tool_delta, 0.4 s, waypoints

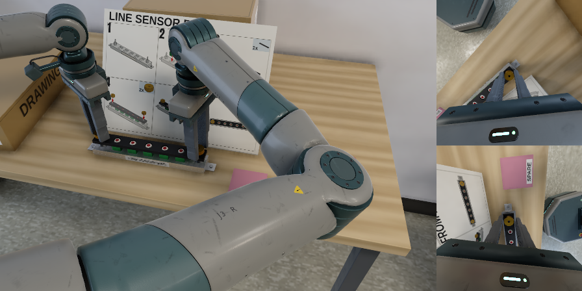R -43 545 567, 0 100 0, -44 0 -90, 35. L -279 545 622, 0 100 0, -68 0 74, 27. Camera 604, 0 69 73, 100 -1 0

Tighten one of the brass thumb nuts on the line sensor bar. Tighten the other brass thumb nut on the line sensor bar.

R500500500501500411500 L501499500500500411513
